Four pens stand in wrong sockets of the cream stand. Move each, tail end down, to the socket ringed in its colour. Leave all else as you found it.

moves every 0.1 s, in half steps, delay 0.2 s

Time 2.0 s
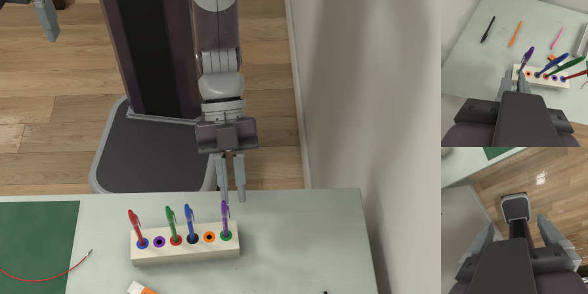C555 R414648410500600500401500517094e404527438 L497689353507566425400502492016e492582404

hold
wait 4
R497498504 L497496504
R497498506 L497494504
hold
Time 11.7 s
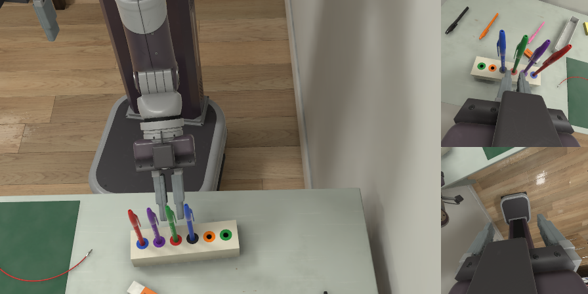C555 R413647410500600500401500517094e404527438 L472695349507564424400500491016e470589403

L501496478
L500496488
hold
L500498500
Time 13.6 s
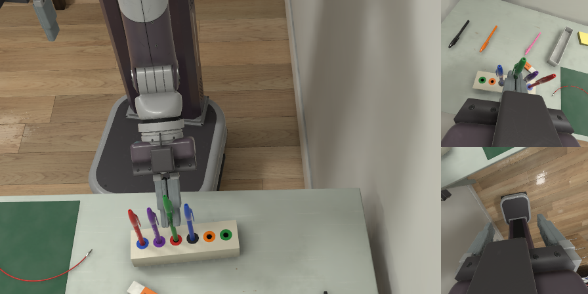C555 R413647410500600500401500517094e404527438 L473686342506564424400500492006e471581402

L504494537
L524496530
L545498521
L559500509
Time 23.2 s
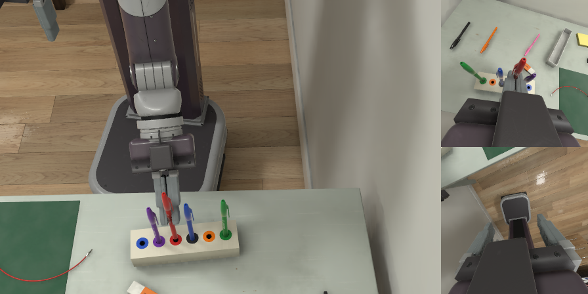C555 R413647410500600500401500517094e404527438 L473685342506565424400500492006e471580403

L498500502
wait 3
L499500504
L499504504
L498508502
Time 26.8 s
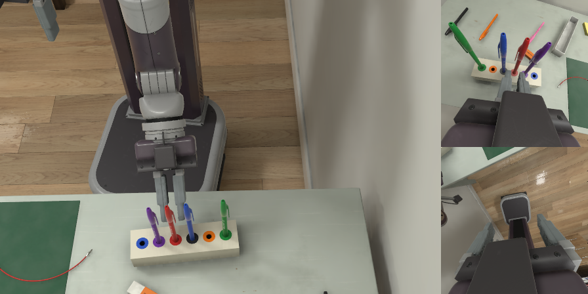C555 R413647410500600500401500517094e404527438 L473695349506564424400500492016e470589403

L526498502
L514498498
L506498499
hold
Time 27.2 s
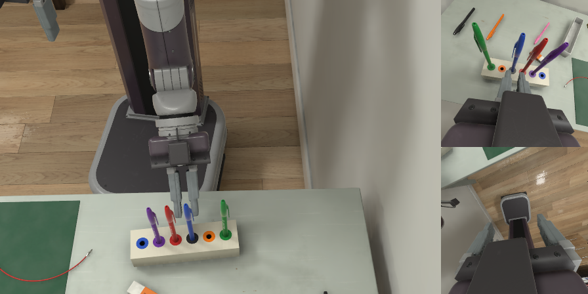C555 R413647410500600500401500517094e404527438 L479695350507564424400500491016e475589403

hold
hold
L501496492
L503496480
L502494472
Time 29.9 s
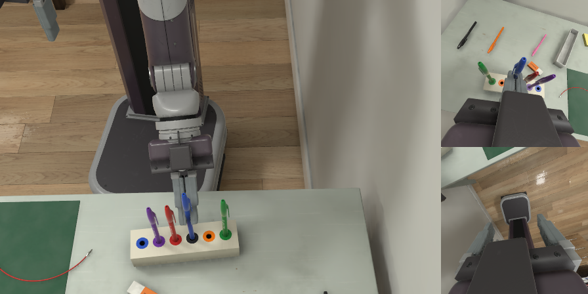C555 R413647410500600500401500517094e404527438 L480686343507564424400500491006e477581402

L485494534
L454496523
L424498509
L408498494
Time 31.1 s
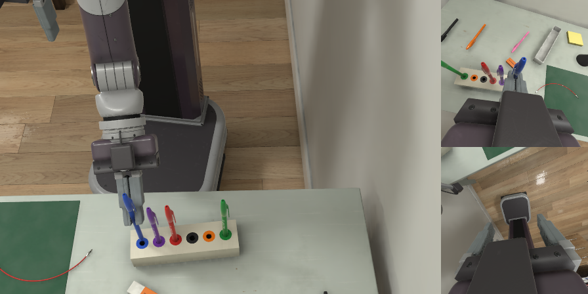C555 R413647410500600500401500517094e404527438 L459684341507564424400500491006e460580404

hold
L500500502
hold
hold
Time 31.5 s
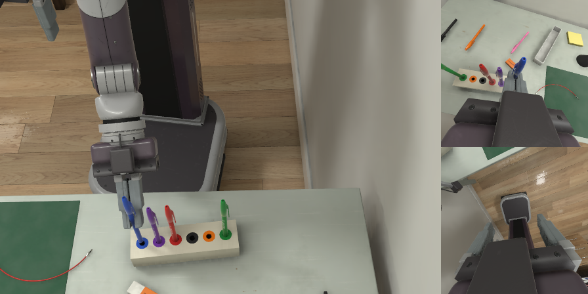C555 R413647410500600500401500517094e404527438 L459685341507564424400500491006e460581404

hold
L502500502
L502504502
L502508502
L500510502
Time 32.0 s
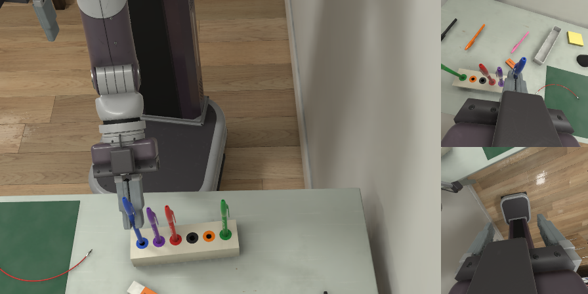C555 R413647410500600500401500517094e404527438 L459685341507564424400500491006e460581404

L500508502
L500510502
L500510502
L500510502
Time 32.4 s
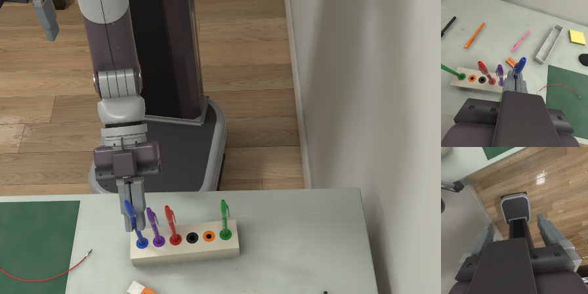C555 R413647410500600500401500517094e404527438 L459687341507564424400500491006e460583404

L500508502
L500510502
L500510502
L500510502
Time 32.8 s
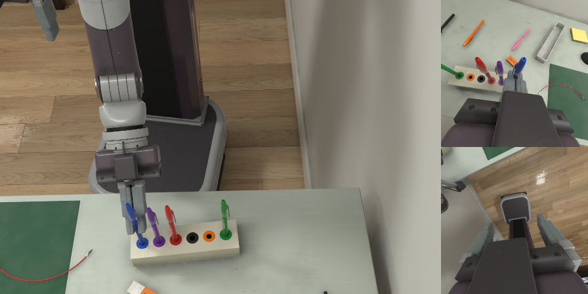C555 R413647410500600500401500517094e404527438 L459690341507564424400500491006e460586404

L500508502
L500508502
L500510502
L499510504
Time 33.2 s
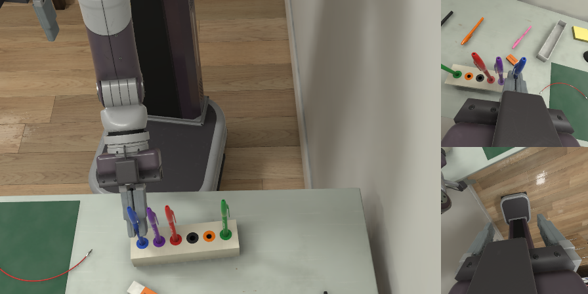C555 R413647410500600500401500517094e404527438 L459693341507564424400500491006e460588404

hold
hold
hold
L500498502500500500510
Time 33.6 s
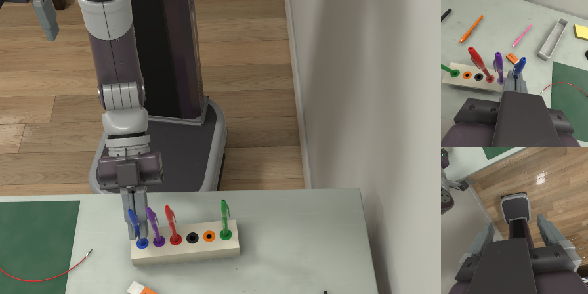C555 R413647410500600500401500517094e404527438 L459694341507564424400500491006e460590404

hold
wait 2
L499498504
L498498512
L496496524
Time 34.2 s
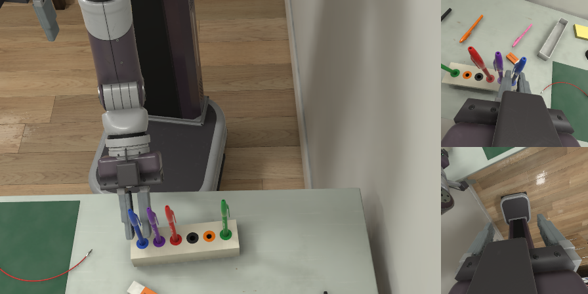C555 R413647410500600500401500517094e404527438 L459695341507564424400500491016e460590404

L496492540
L496484554
L495472562
L494462564500500500539
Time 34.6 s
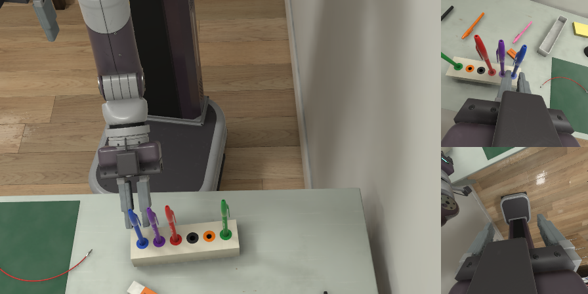C555 R413647410500600500401500517094e404527438 L458694347507564424400500491016e459589405

L494458556
Re500500500 L495462546500500498540e485462508
L497474530500500498540
L500484516500500500533
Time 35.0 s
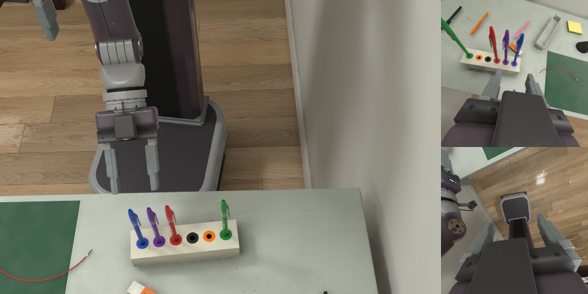C555 R413647410500600500401500517094e404527438 L457686359506564424400500491062e456581408

L499492508
L499496504
hold
hold
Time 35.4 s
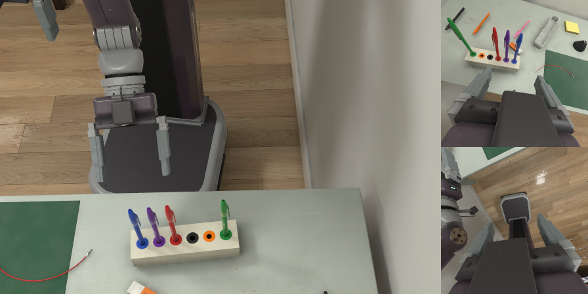C555 R413647410500600500401500517094e404527438 L457683362506565424400500491094e454577409

hold
hold
hold
hold
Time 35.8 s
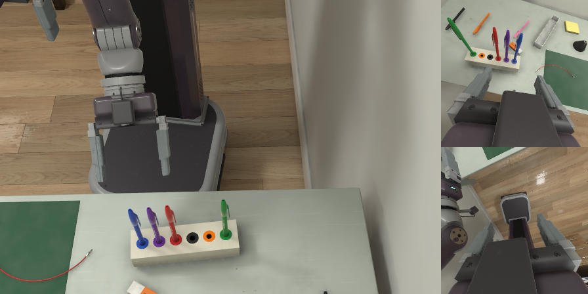C555 R413647410500600500401500517094e404527438 L457683362506565424400500491094e454577409

hold
hold
hold
hold
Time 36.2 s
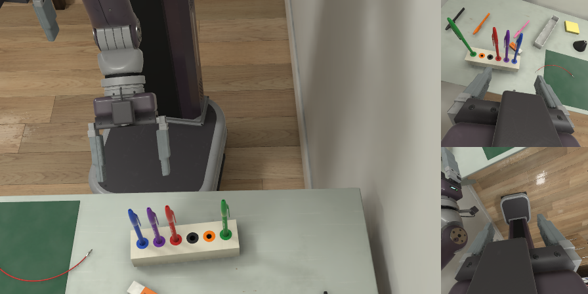C555 R413647410500600500401500517094e404527438 L457683362507565424400500491094e454577409

done
